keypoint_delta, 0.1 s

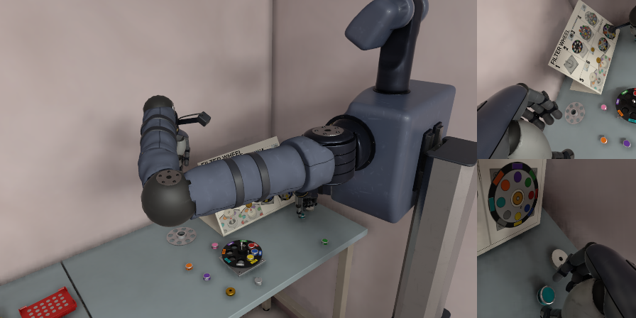R 241 861 1318, 0 100 0, 54 0 84, 21, tips 14 22 124, 15 72 126, 6 43 74, -10 41 65, -22 40 59. L -169 460 943, 0 100 0, -7 0 -100, 42, tips 15 -18 125, 21 -75 125, 4 -75 125, -12 -76 122, -27 -78 109. Camera 891, -1 42 91, 100 3 0

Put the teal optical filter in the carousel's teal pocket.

R500509500504500506496500493t501504500i500494499m500500500r500500500l501500499 L500500500500500504499500495t500500499i500500500m500500500r500500500l500500500
